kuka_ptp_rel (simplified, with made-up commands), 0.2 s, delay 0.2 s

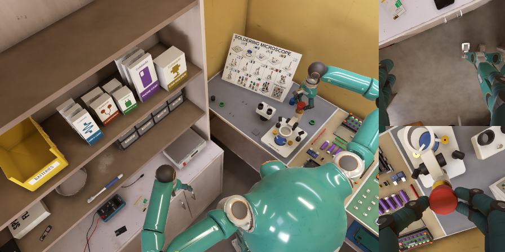R joints 99 86 -72 107 -71 95 -140, 419 -315 243, -1 2 -100, 100 8 0, 33, tips 0 -25 145, 12 25 146, -12 26 146. L joints 116 131 -96 138 -73 93 -61, 223 421 204, 0 0 -100, 0 -100 0, 126, tips 0 75 145, 12 -74 147, -12 -74 147. Torso joints 477. Base. Camera -198 390 1350, 54 -11 -84, -33 -94 -9

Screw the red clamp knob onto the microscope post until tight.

R: PTP_REL {A1 -0.27, A2 0.08, A3 -0.10, A4 0.06, A5 -0.20, A6 -0.10, A7 -0.14}
R: GRIP(18.4)
